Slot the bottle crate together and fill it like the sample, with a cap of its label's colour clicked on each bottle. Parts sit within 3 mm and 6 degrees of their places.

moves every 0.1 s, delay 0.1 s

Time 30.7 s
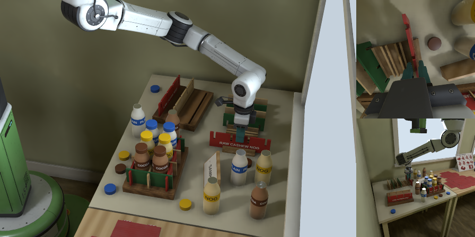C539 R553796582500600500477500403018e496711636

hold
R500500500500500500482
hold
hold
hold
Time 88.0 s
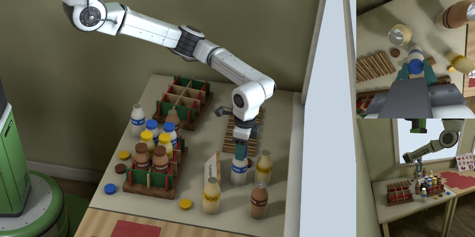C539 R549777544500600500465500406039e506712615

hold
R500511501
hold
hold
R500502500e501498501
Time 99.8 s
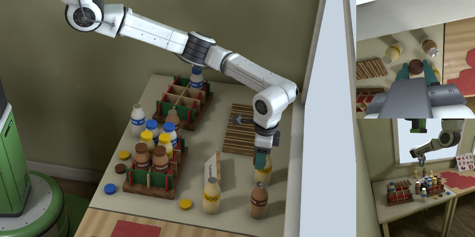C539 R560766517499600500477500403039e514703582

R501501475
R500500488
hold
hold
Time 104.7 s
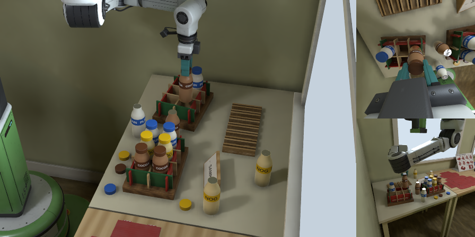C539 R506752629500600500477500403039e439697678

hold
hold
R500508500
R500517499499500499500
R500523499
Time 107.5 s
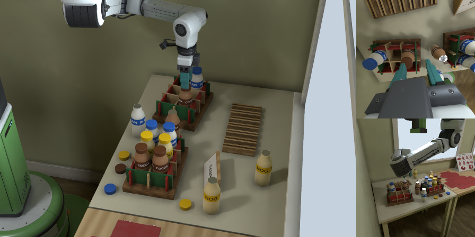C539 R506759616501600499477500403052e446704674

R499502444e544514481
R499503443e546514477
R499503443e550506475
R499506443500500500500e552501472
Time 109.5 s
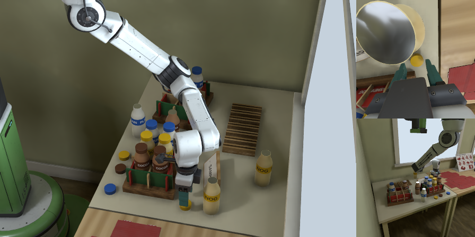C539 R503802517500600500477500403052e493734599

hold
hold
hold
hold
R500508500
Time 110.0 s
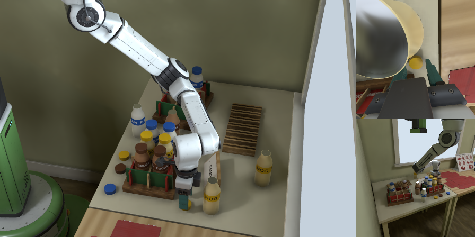C539 R503803517500600500477500403052e492735599

R500516500500500500460
R499515500500500500460
R500508500500500500460
R500503500
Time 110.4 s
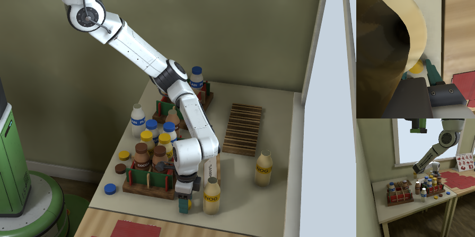C539 R503808517500600500477500403044e491736598

R500501500500500500460
R500500500500500500490
R500500500500500500490
R500500500500500500490
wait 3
R500492500
R500481500
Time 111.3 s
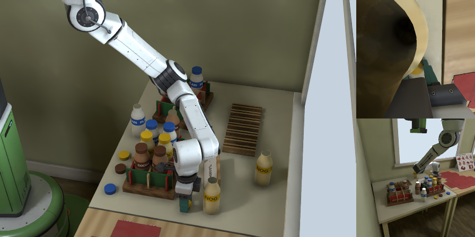C539 R503808517500600500477500403039e491736598

R500466500e511489504
R502454501e515485504
R507447503e517482504
R513446505500499501500e517480505
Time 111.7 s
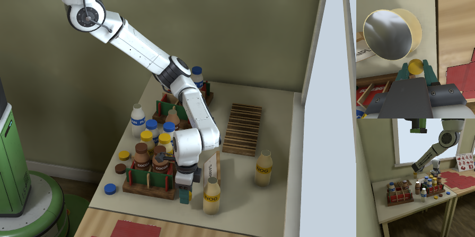C539 R504792517500600500477500403039e496731600

R520448508e517478505
R525452510500498500500e517477506
R532461513
R538471516500498500500
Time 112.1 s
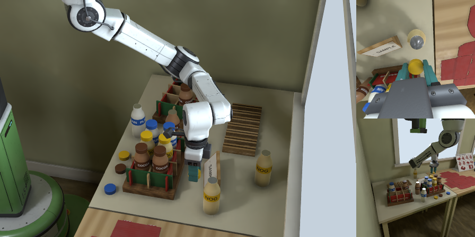C539 R513771520500600500479500402039e503721603

R545484519500497500500
R550495520500497500500
R553501521500497500500e507485507
R554502522500497499500e508484505
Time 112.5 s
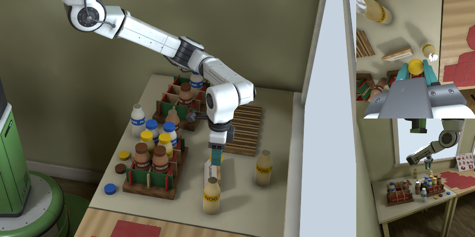C539 R533765528499600500483500402039e507715606

R553502522500497499500e508485502
R552502522500497500500
R551501521500497499500
R548501519500497499500
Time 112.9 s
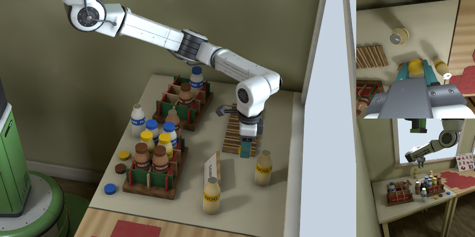C539 R556766538499600500487500401039e510709606

R536501515
R523501510
R511500504501499499500
hold
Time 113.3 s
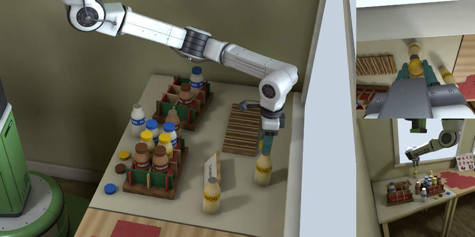C539 R569767543500600500489500401039e512705602

R500500499500500500500
hold
hold
hold
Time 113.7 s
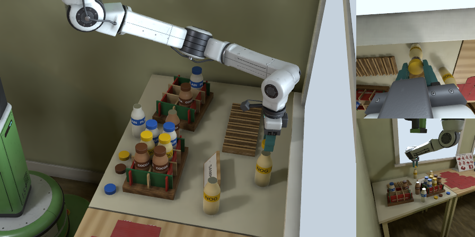C539 R570767543500600500490500401039e512705602

hold
R499511500
R498522500
R499523500
R500517500
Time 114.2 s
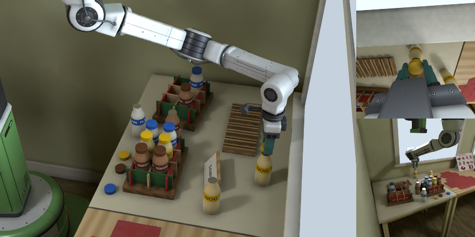C539 R569773543499600500490500401039e511708601

R500514500
R500512500e499502499
R500510500
R500512500
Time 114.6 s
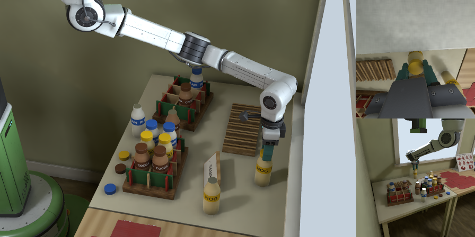C539 R570777543500600500490500401039e511709600

hold
R499512501
hold
hold
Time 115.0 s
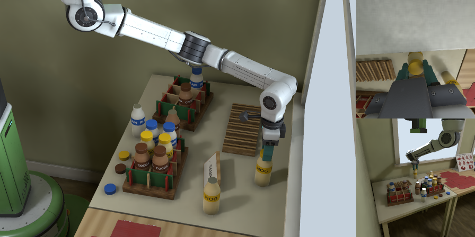C539 R570777543500600500490500401039e511709600

R499504500
R499494500
R500475500
R500456502
R500453510500498500500
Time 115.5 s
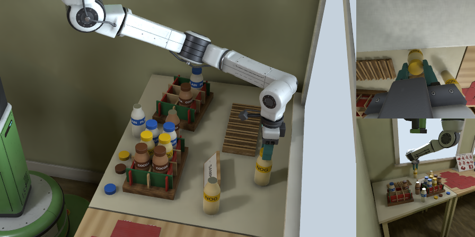C539 R570771543500600500490500401038e512706602

R499460520500496500500e502485522
R498472535500494500500e497490532
R497484547500492500500e490497539
R495492553500491500500e485503541
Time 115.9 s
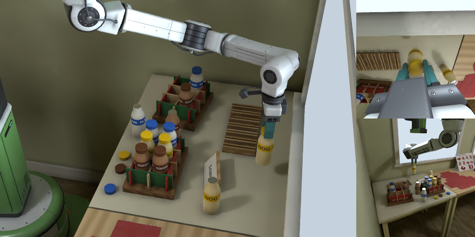C539 R569757554500600500497500400038e510703615

R492494554500490501500e482505540
R489495554500490501500e479506540
R486495553500490500500e477505539
R484495551500490500500e475505537
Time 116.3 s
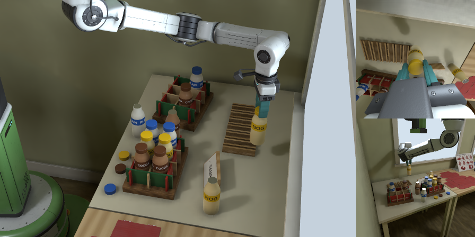C539 R566755577500600500511500401038e502705633

R482495549500490500500e474505534
R479495547501490501500e471506533
R476494546501490500500e471499535
R474494545500490500500e469494536
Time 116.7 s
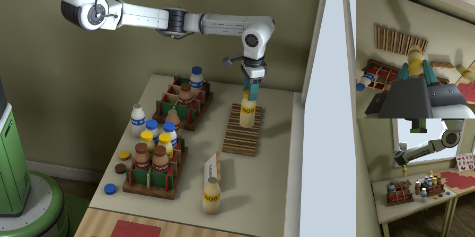C539 R558753598500600500526500403038e490707648

R472494544500490501500e466494534
R469495541500490501500e465490533
R466495539500490500500e462492531
R464494539500490500500e458490531
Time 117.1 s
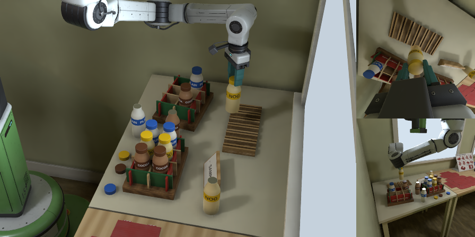C539 R545751616500600500540500408038e474704662

R461495537500490501500e457488528
R458496536500490501500e453493524
R457498534500490500500e449501518
R456501531500491500500e448505513
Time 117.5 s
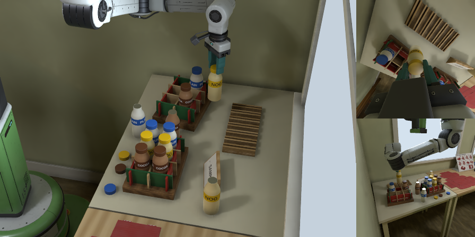C539 R528750632500600500553500415038e454702673

R458503527500492501500e451505509
R467503520500493501500e461505505
R478502513500495500500e474503502
R489501506e487501501
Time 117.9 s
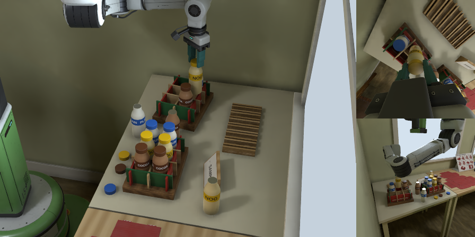C539 R513751643500600500562500422038e436704675

Re496499501
hold
hold
R500508500
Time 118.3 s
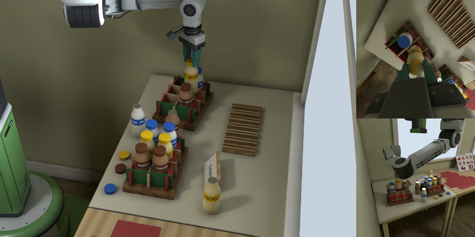C539 R511752644500600500563500422038e435704676

R500517501
R500523500
R500525500
R500528500
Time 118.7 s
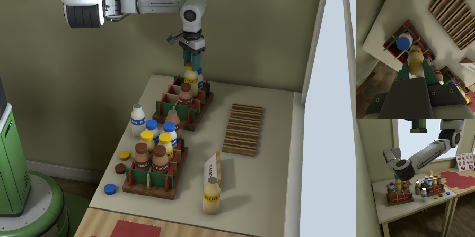C539 R511760644500600500563500422038e434709674

R500528500
R500521499
R500512500
R500504500
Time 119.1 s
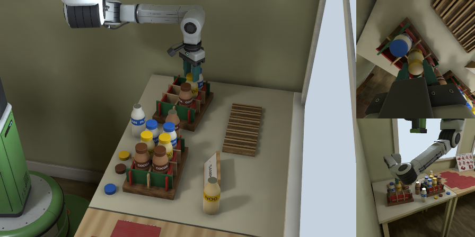C539 R511770644500600500563500423038e433713671

hold
hold
R500500500500500500513
hold
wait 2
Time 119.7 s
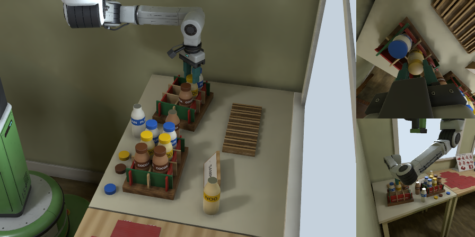C539 R511771644500600500563500423041e433713671

hold
hold
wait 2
R499493499e501494503
R499485498
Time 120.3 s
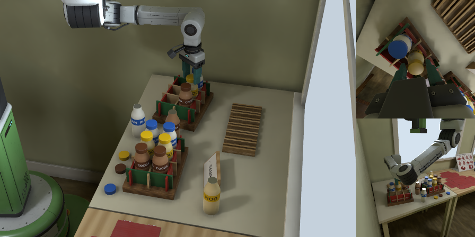C539 R511771644500600500563500423051e433712672

R499477494
R497474487
R495481475500499500500
R492491465
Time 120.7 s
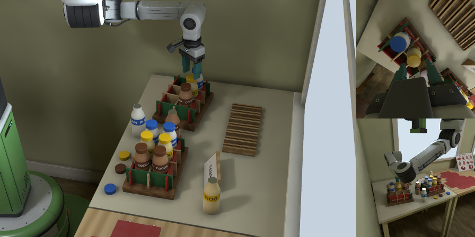C539 R510761640500600500563500423051e435710673

R491499460500498501500e512503498
R491502461e516494501
R493503469500499500500e513495501
R496502480e508501499
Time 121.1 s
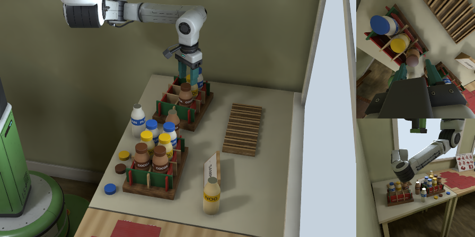C539 R507761624500600500565500424051e441710672

R498501490499499500500e504503498
hold
hold
hold
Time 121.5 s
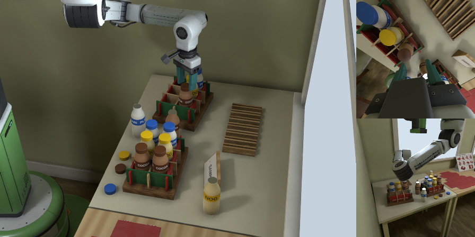C539 R506761620500600500566500425051e442710672

B497499500
B487496500
B474492500
B463488500
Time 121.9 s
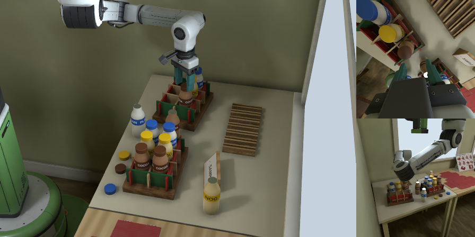C539 R500761618500600500566500425051e436710670

B454485501
B447484501
B444483500
B446483500
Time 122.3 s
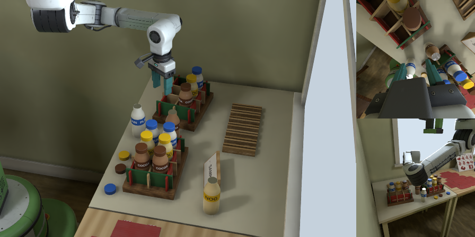C539 R477761612500600500566500425051e413710664

B451484501
B458487501
B468490500
B480494500
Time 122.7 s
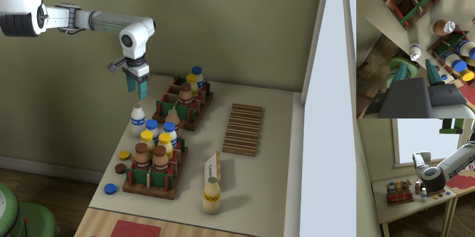C539 R458761607500600500566500425051e394710658

hold
hold
hold
hold
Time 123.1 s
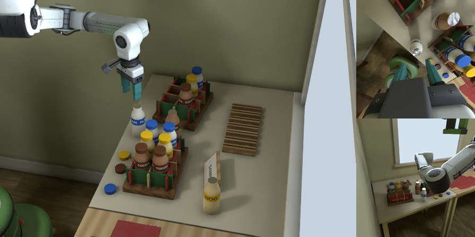C539 R456761606500600500566500425051e392710658

hold
hold
R499505494500502499500
R498511487500504499500
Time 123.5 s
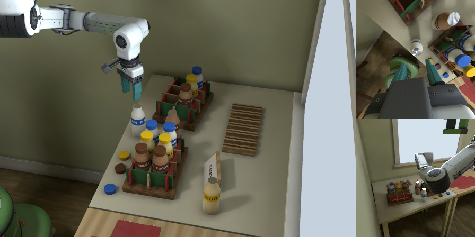C539 R456762605500600500565500424051e392711657

R496520476500508498500
R494527467501511497500
R493532462501513497500
R493533460501514497500
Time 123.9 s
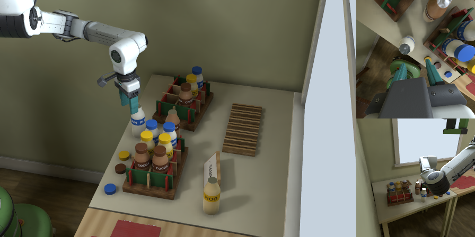C539 R454773593504600500554498416051e395717653

R493534460501514497500e517516485
R493534459502514497500
R493534460502513496500
R492534460501513496500
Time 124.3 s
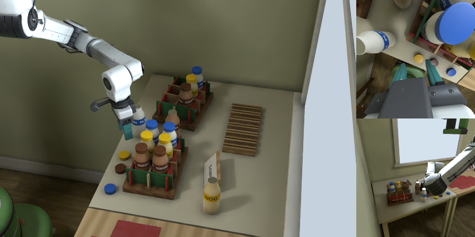C539 R451788576509600502535499406051e403725646

R493533461501513497500
R493530464502512498500
R495522473502509498500
R497514483501506498500
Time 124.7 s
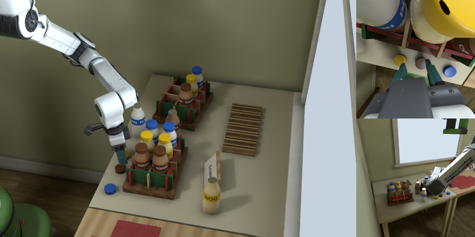C539 R448800561513599502519500402051e409732636

R498507492500503499500
R499502497
hold
hold
R500508500
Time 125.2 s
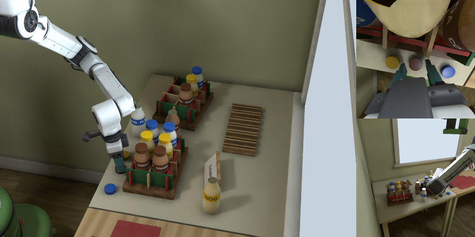C539 R447802559514599502516500401051e410733635

R500516500500500500460
R500515500500500500460
R500508500500500500460
hold
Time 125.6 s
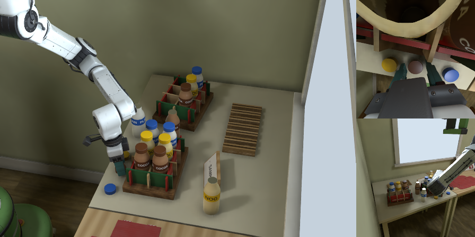C539 R448808559514599502516500401051e409735634

hold
R500500500500500500460
R500500500500500500490
R500500500500500500490
